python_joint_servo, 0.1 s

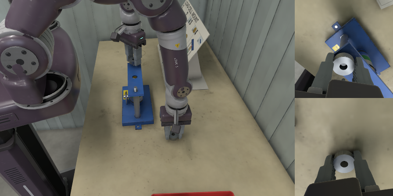R joints 5 39 52 78 0 11 -79, 403 -221 18, -1 0 -100, 96 -28 -1, 34. L joints -23 12 44 101 -1 24 47, 360 63 171, 0 1 -100, 40 -92 -1, 35. Torso joints 810. Base. Camera 158 -638 618, 25 70 -67, 93 -36 -2
right.servo_j([0.094, 0.673, 0.912, 1.361, -0.007, 0.200, -1.373])
right.gripper.move(0.034)
left.servo_j([-0.403, 0.210, 0.763, 1.758, -0.013, 0.411, 0.825])
left.gripper.move(0.035)
torso.move(0.810)
base.move(0.000, 0.000, 0.000)

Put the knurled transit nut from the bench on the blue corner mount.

right.servo_j([0.093, 0.559, 0.902, 1.443, -0.009, 0.242, -1.475])
right.gripper.move(0.017)
left.servo_j([-0.405, 0.206, 0.765, 1.763, -0.010, 0.408, 0.824])
left.gripper.move(0.025)
